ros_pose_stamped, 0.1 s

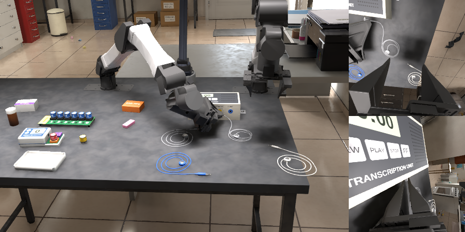R 341 165 31, -36 77 -53, -1 56 83, 6. L 398 297 129, 1 -2 -100, 3 100 -2, 75. Camera 1447 217 569, -88 -16 -44, -16 99 -4
right_pose: {position: {x: 0.3407, y: 0.1653, z: 0.0309}, orientation: {x: 0.092, y: -0.869, z: -0.459, w: 0.160}}
right_gripper: {position: 0.0056}
left_pose: {position: {x: 0.3980, y: 0.2967, z: 0.1292}, orientation: {x: 0.015, y: 1.000, z: -0.012, w: 0.007}}
left_gripper: {position: 0.0750}

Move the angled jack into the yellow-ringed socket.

right_pose: {position: {x: 0.3397, y: 0.1651, z: 0.0309}, orientation: {x: 0.091, y: -0.869, z: -0.460, w: 0.160}}
right_gripper: {position: 0.0000}
left_pose: {position: {x: 0.3980, y: 0.2966, z: 0.1292}, orientation: {x: 0.015, y: 1.000, z: -0.012, w: 0.007}}
